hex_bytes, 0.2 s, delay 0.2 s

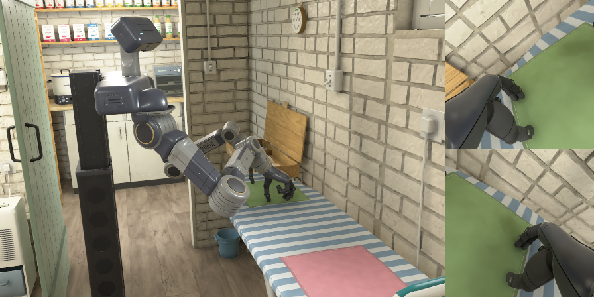R 182 586 1448, 0 100 7, 98 -2 22, 50, tips 15 14 124, 24 76 125, 7 81 125, -10 40 66, -21 39 60. L 138 586 1644, 2 100 -6, -98 1 -22, 52, tips 15 -11 124, 24 -76 125, 6 -80 125, -10 -40 66, -21 -39 60. Base. Camera 651, -1 26 96, 100 3 0

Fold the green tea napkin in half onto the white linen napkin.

800800800800800800AD67FF80F8018007D78008008008008008008008008008007FD8017FB80080080087680581D800800829800801811800800800800800800800800800800
